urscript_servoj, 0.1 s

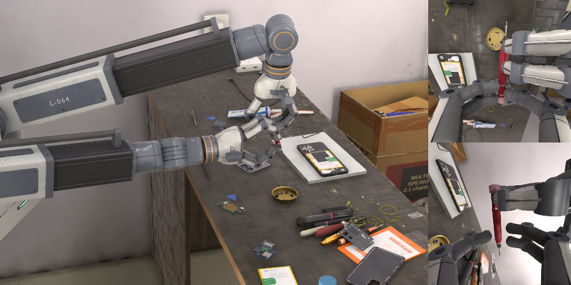R joints -44 84 151 59 13 -47, 660 361 145, 83 55 0, 11 -17 98, 21, tips 0 -21 130, 12 17 131, -12 17 131. L joints 19 106 241 -10 -108 11, 632 407 151, -9 14 -99, -85 -53 0, 6, tips 0 15 130, 12 -8 131, -12 -9 130. Torso joints 440. Camera 944 -1046 875, -26 85 -46, 95 30 1
servoj([-0.7732, 1.4581, 0.151, 1.0316, 0.2215, -0.8180]) # right
rq_move(213) # right
set_thumb([0.000, -0.021, 0.130]) # right
set_index([0.012, 0.017, 0.131]) # right
set_middle([-0.012, 0.017, 0.131]) # right
servoj([0.3231, 1.8497, 0.241, -0.1727, -1.8832, 0.1882]) # left
rq_move(242) # left
set_thumb([0.000, 0.015, 0.130]) # left
set_index([0.012, -0.008, 0.131]) # left
set_middle([-0.012, -0.009, 0.130]) # left
set_torso([0.440])

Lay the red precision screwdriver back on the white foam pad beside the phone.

rq_move(200) # right
set_thumb([0.000, -0.023, 0.130]) # right
set_index([0.012, 0.021, 0.131]) # right
set_middle([-0.012, 0.021, 0.131]) # right
servoj([0.3232, 1.8507, 0.242, -0.1725, -1.8839, 0.1879]) # left
rq_move(255) # left
set_thumb([0.000, 0.010, 0.127]) # left
set_index([0.012, -0.005, 0.129]) # left
set_middle([-0.012, -0.006, 0.129]) # left
